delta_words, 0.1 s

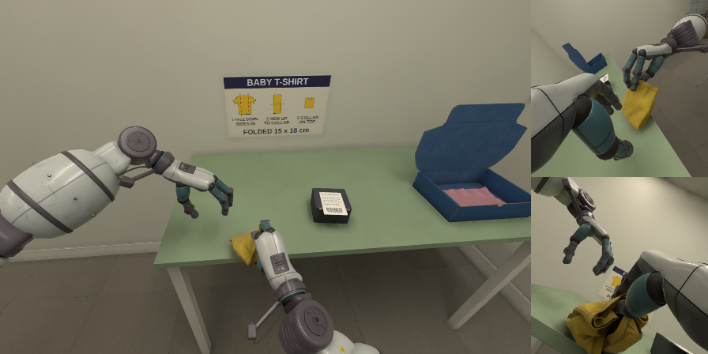R -20 500 427, -26 48 84, -15 -88 46, 0, tips 19 47 154, 31 63 155, 5 65 155. L -162 459 488, 18 98 0, -98 18 -4, 69, tips 22 -13 153, 30 -103 154, 6 -103 154. Base. Head -5 35. Camera 1382, 0 57 82, 100 0 0

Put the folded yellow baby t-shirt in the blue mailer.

R right 3 up 16 away 8 tipnear 6 ccw 2 tipright 2t506535485i498478490m502488494 L left 16 up 7 near 1 tipaway 1 ccw 3 tipright 2 open 1t500500500i500500500m500500500 B500500500
